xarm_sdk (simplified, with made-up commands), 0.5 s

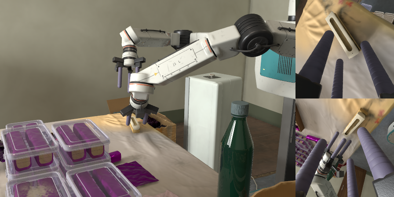R 659 -322 900, 25 49 -84, -38 -75 -55, 70. L 682 -195 799, -18 -65 -73, -75 57 -33, 62. Camera 1183 973 1220, -41 -87 -26, -90 43 0
right.set_servo_cartesian([659.4, -321.8, 900.3, -146.9, 0.0, -26.8])
right.set_gripper_position(512)
left.set_servo_cartesian([681.8, -194.7, 798.9, -155.8, -36.3, -142.3])
left.set_gripper_position(452)

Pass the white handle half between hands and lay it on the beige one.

right.set_servo_cartesian([659.2, -321.7, 900.5, -146.9, 0.0, -26.8])
left.set_servo_cartesian([687.0, -173.0, 878.8, -155.8, -36.4, -142.3])
left.set_gripper_position(625)
